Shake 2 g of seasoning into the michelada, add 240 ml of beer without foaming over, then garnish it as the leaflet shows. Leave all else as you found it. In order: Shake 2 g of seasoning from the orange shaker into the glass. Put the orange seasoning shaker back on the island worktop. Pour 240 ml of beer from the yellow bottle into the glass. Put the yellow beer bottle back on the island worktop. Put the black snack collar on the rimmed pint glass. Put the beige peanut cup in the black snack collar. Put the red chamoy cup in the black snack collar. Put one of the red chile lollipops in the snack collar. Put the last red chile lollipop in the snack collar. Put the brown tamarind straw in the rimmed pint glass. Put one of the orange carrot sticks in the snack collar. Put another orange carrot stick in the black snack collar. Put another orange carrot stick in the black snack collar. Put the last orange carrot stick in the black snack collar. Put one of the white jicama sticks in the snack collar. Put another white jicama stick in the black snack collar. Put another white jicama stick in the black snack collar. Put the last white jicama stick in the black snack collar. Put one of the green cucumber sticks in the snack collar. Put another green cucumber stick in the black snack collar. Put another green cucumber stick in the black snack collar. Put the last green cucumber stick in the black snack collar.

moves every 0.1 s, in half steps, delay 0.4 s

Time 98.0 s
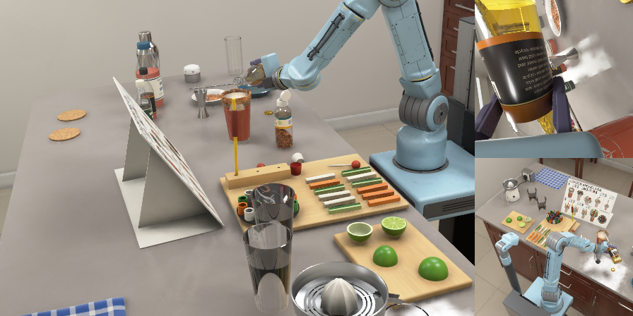C526 R506648688437534570522594474060e595573646

hold
hold
hold
hold
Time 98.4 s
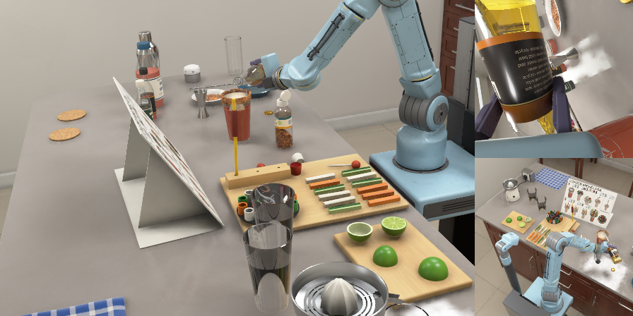C526 R506648688437534570522594474060e595573646

hold
hold
hold
hold
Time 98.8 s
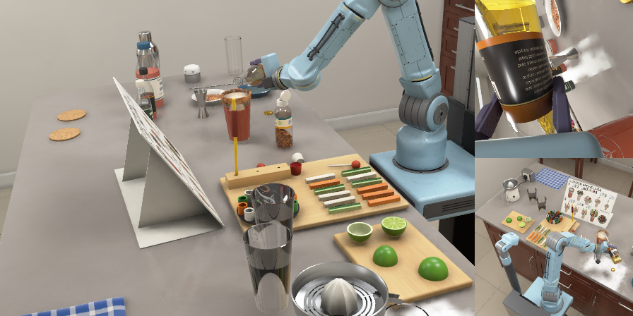C526 R506648688437534570522594474060e595573646

hold
hold
hold
hold
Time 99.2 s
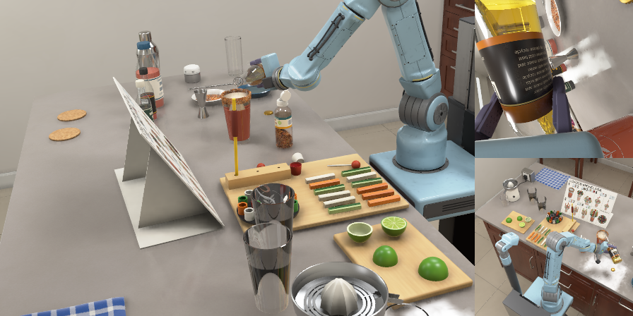C526 R506648688437534570522594474060e595573646

hold
hold
hold
hold
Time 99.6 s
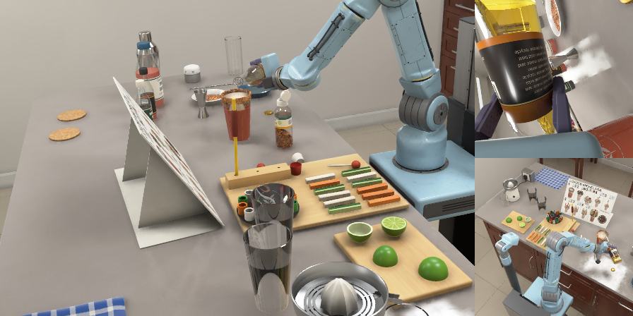C526 R506648688437534570522594474060e595573646

hold
hold
hold
hold
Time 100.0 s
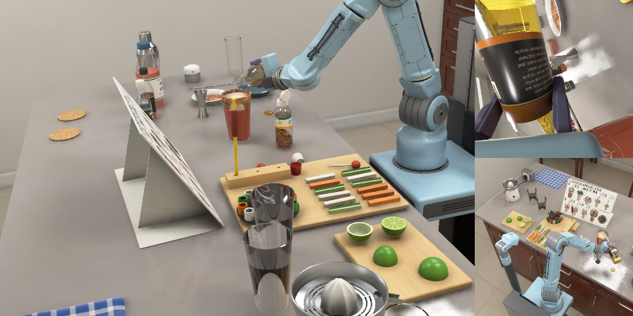C526 R506648688437534570522594474060e595573646

hold
hold
hold
hold
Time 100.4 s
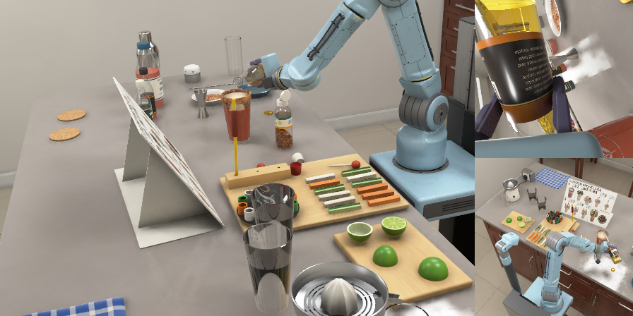C526 R506648688437534570522594474060e595573646

hold
hold
hold
hold
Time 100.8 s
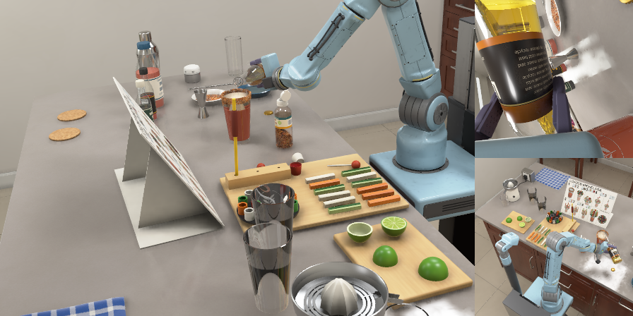C526 R506648688437534570522594474060e595573646

hold
hold
hold
hold
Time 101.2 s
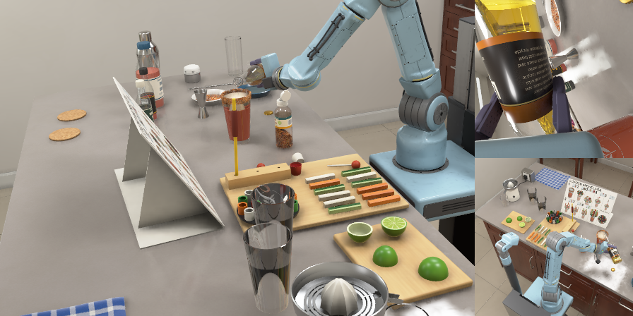C526 R506648688437534570522594474060e595573646

hold
hold
hold
hold
